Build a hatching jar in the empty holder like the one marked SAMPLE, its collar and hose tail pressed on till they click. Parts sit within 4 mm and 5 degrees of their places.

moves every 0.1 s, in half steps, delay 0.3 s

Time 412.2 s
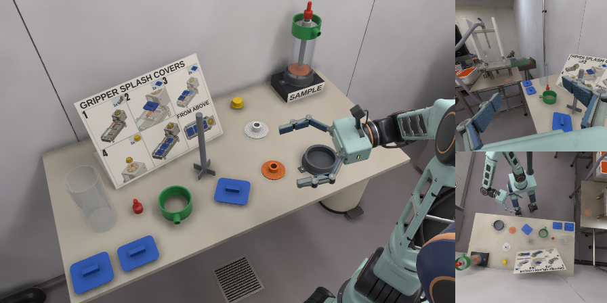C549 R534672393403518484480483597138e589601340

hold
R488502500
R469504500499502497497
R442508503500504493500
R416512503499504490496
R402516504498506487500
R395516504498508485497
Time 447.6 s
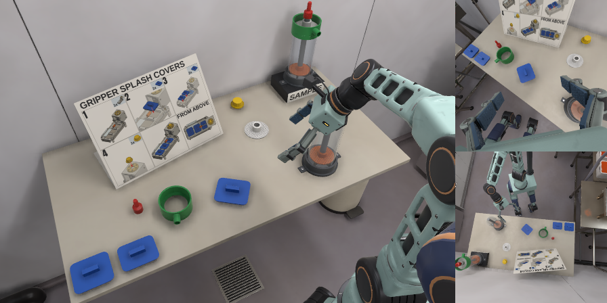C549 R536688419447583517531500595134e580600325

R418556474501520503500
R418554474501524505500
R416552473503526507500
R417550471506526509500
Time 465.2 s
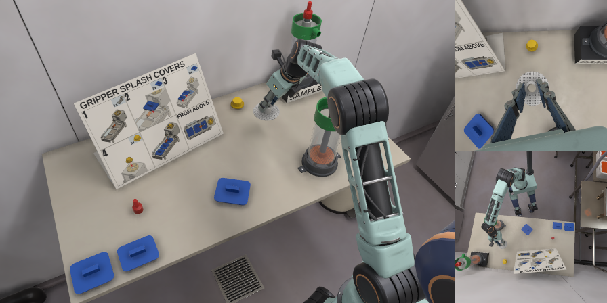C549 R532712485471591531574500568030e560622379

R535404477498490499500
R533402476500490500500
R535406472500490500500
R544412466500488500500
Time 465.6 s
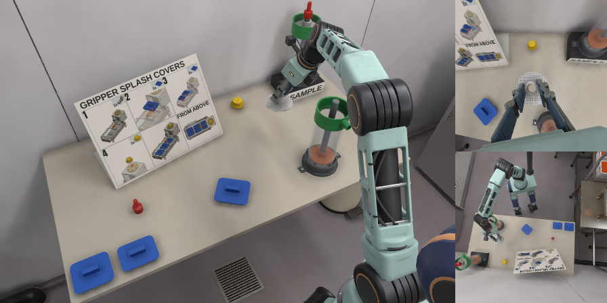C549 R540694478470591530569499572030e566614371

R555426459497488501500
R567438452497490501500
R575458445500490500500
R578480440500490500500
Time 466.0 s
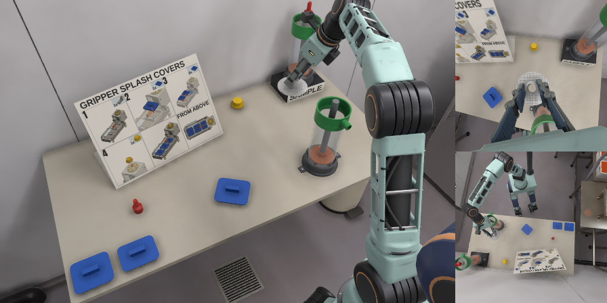C549 R549674471468590528563499577030e571610364

R574500444497492501500
R563512454498494499500
R543518468498496499500
R526520481
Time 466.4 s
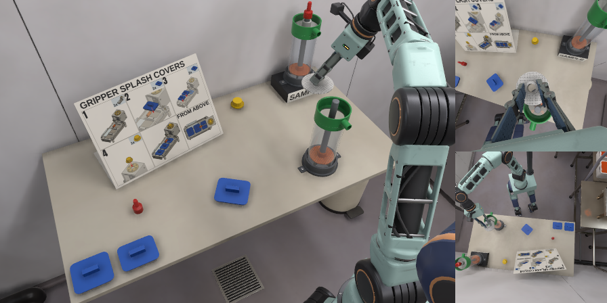C549 R565664459465590526557499582030e577605355

R512518491498498499500
R504514498
hold
R499504502
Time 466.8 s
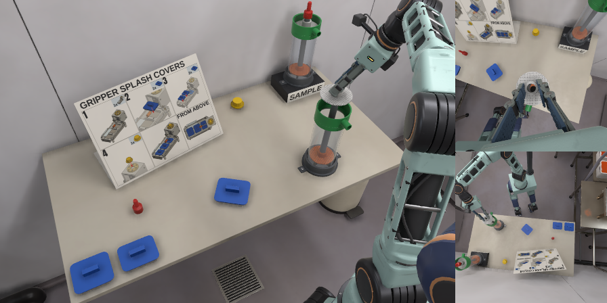C549 R575667452465590524555500584030e580603350

hold
hold
hold
R498506499
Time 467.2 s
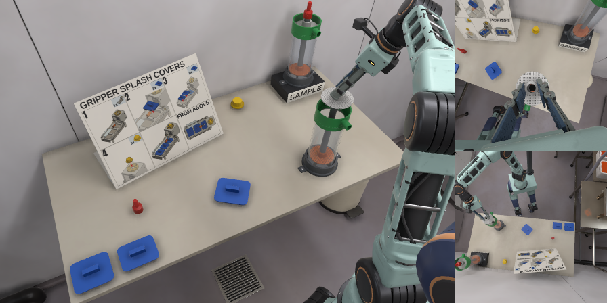C549 R576669451465591523554500584030e580603350

R498512499
R498514499
R500512500
R500518500
R500524500
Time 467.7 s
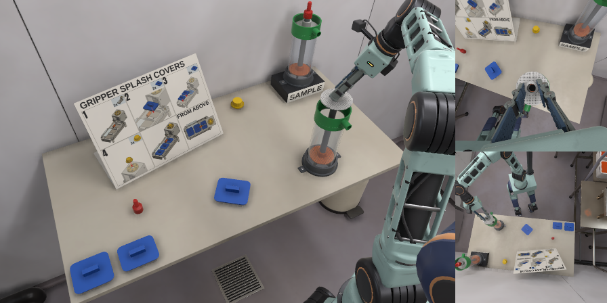C549 R576671451465591523554500584030e580603350

R499524502
R501520503
R500516500
R500512500
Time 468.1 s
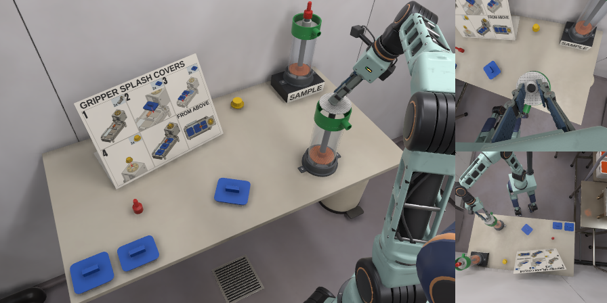C549 R576675451465591523554500584030e580604350

R500514500
R500520500
R500524500
R500526500
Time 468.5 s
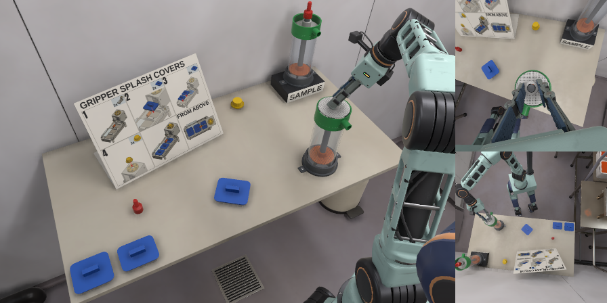C549 R576679452465591523554500584030e580604351

R501520498
R501514498
R500506500
hold
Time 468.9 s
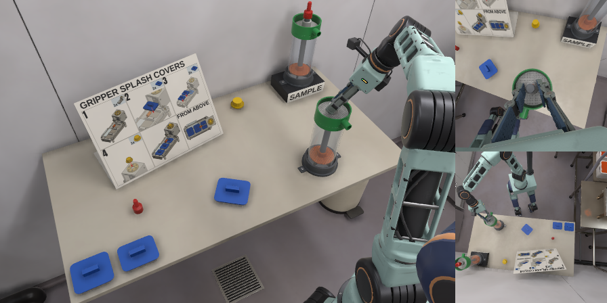C549 R576684452465591523554500584030e579604352

R500500500
hold
hold
R500500500500500500514
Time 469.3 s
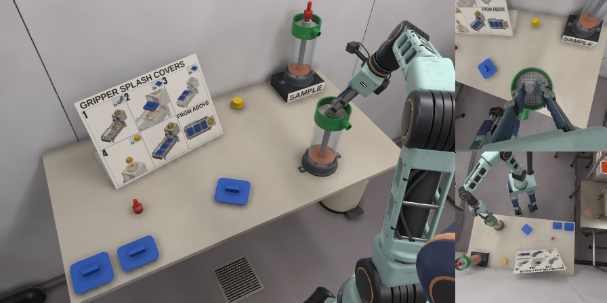C549 R576686452465591523554500584030e579604352

R500500500500500500511
hold
hold
hold
hold
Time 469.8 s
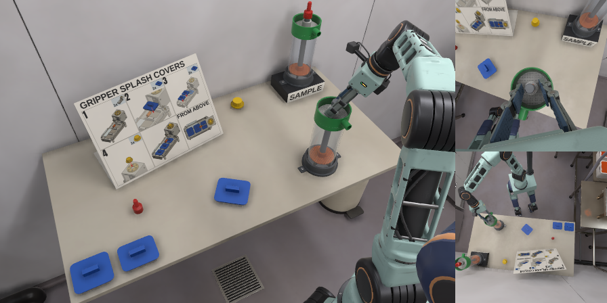C549 R576686452465591523554500584041e579604352

R504484498
R506464494500500500504
R495442490502498501500
R476430486502496504507
R447436480502494504500
R422452474501492505506
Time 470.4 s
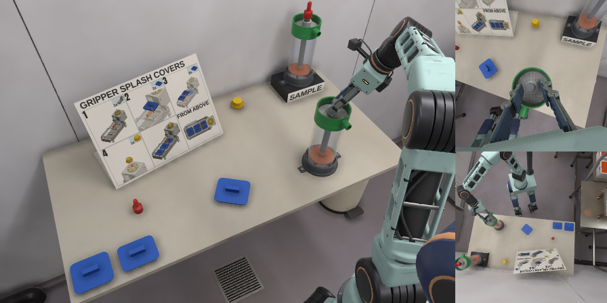C549 R576682451465591523554500584041e580604351

R408472470503492507500
R405494468505490508507
R404512465505490508500
R406526466502490508500
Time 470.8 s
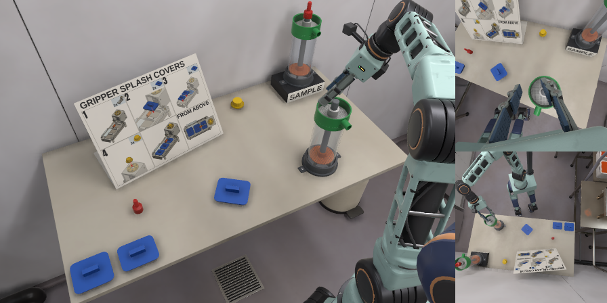C549 R565668446461589523550500586054e579602343

R409536466502490508500
R413546466504490509500
R416550465504488509500
R418554465504488509504
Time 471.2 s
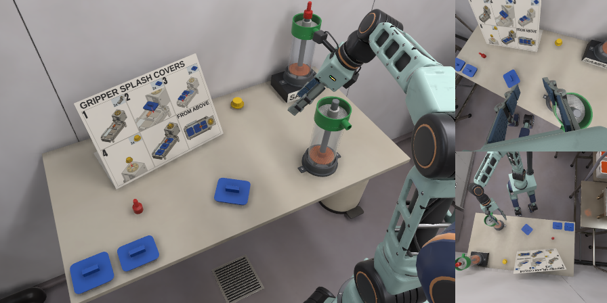C549 R544670439455586523544499590061e579600336

R419556467504488509500
R422556467504490509500
R423558465504490509497
R421558464504488509500
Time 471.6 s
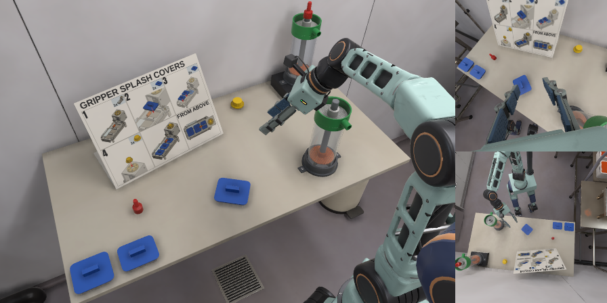C549 R525681432447582521537500593061e578600334

R420556466501488510500
R420556466501490510500
R420554466504490509500
R418552465504488509500
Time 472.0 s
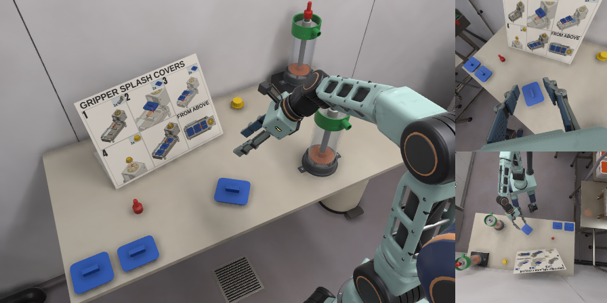C549 R508694424440578518529499596062e575601337

R416548465501490510500
R414546464501490510500
R413542466502490508500e469520547
R411542469502490508500
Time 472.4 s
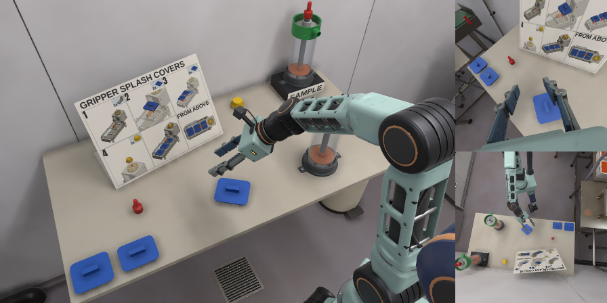C549 R490706416434574514520499598062e569603344

R410540476501490510500
R410538478501492510500
R420538485502494508500
R435534491501494505500
